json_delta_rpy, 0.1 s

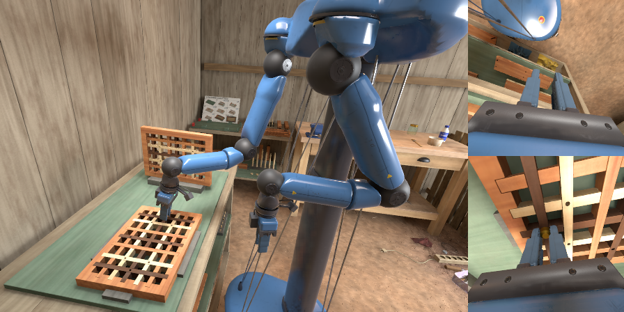R 515 -44 882, 17 -5 -98, 27 96 0, 17. L 180 198 942, 1 0 -100, 0 100 0, 24. Base. Camera 361 742 1472, -13 -91 -38, -99 11 6

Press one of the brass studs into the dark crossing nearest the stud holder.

{"right": {"position": {"x": 0.2, "y": 0.0, "z": 1.2}, "rotation": {"roll": 0.0, "pitch": 0.2, "yaw": -0.1}, "grip": 0.28}}
